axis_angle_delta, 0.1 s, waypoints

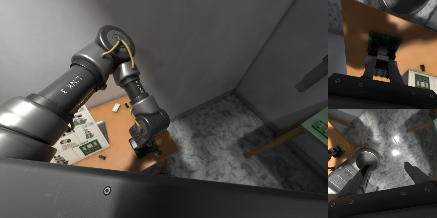R 370 -351 521, 0 0 -100, 18 -98 0, 110. L 324 127 124, 20 15 -97, -62 78 0, 31. Camera 120 6 739, 55 6 -83, 10 -99 0

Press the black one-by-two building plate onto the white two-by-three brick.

right position: 0.0 0.0 0.0
left position: 0.0 0.1 0.0; rotation: -0.15 0.28 0.95 0.8; gripper: 4.1
